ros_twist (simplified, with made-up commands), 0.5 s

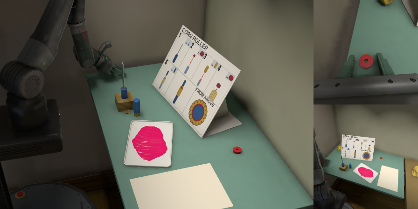R 473 317 17, 75 15 -65, 20 -98 0, 48. Base. Camera 215 -1463 1125, 19 79 -59, 97 -24 0

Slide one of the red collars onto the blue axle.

twist: {linear: {x: 0.000, y: 0.000, z: -0.001}, angular: {x: 0.00, y: 0.00, z: 0.00}}
gripper: {position: 0.039}
cmd_vel: {linear: {x: 0.000, y: 0.000}, angular: {z: 0.000}}
